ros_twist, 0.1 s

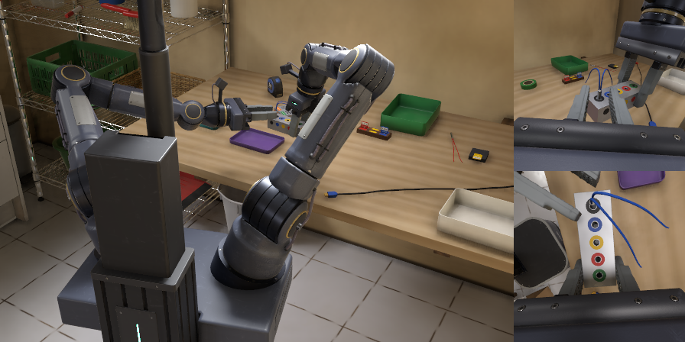R 509 -170 938, 11 22 -97, 91 -42 1, 40. L 532 -88 969, 50 -86 -9, -86 -50 -2, 28. Base. Camera -1024 -431 1706, 84 21 -50, 23 -97 -1

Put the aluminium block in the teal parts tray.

right_twist: {linear: {x: 0.000, y: 0.000, z: 0.000}, angular: {x: 0.00, y: 0.00, z: 0.00}}
right_gripper: {position: 0.001}
left_twist: {linear: {x: -0.084, y: 0.145, z: 0.015}, angular: {x: 0.00, y: 0.00, z: 0.00}}
left_gripper: {position: 0.028}
cmd_vel: {linear: {x: 0.000, y: 0.000}, angular: {z: 0.00}}
